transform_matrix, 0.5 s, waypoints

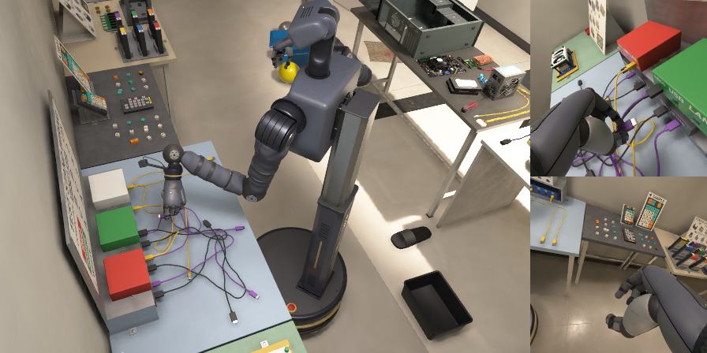R 367 -398 294, -9 18 -98, 90 43 0, 16, tips 15 25 125, 15 69 126, 7 43 74, -10 40 66, -22 39 60. L 368 437 143, 16 16 -97, 71 -70 0, 2, tips 15 -36 124, 15 -61 126, 7 -45 62, -10 -43 56, -22 -42 51. Base. Camera -358 1142 1423, 30 -60 -74, -87 -49 5
right matrix: -0.423 0.902 -0.087 0.367 0.885 0.431 0.176 -0.398 0.196 -0.002 -0.981 0.294; gripper: 0.016; thumb: 0.015 0.025 0.125; index: 0.015 0.069 0.126; middle: 0.007 0.043 0.074; ring: -0.010 0.040 0.066; little: -0.022 0.039 0.060
left matrix: 0.682 0.714 0.160 0.368 0.695 -0.700 0.163 0.437 0.229 0.000 -0.974 0.143; gripper: 0.002; thumb: 0.015 -0.036 0.124; index: 0.015 -0.061 0.126; middle: 0.007 -0.045 0.062; ring: -0.010 -0.043 0.056; little: -0.022 -0.042 0.051
base: 0.000 0.000 0.000

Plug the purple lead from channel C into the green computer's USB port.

right matrix: -0.423 0.902 -0.086 0.367 0.885 0.431 0.176 -0.398 0.196 -0.002 -0.981 0.294; gripper: 0.015; thumb: 0.015 0.025 0.124; little: -0.021 0.039 0.059
left matrix: 0.635 0.762 0.124 0.400 0.725 -0.644 0.243 0.470 0.265 -0.065 -0.962 0.131; gripper: 0.000; thumb: 0.018 -0.058 0.115; index: 0.019 -0.037 0.116; ring: -0.011 -0.042 0.056
